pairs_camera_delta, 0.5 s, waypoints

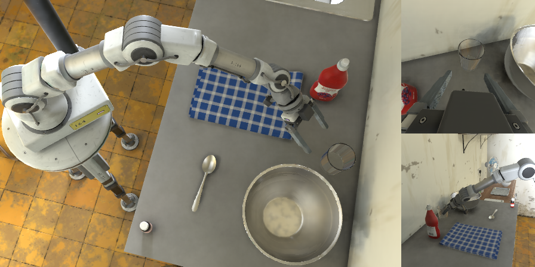R 327 10 1132, 58 62 53, -60 77 -24, 80. Camera 1174, 0 -30 -96

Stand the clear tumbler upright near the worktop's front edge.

position x=+69 y=+73 z=+44 rotation rx=-2.0 ry=+1.7 rz=-4.7
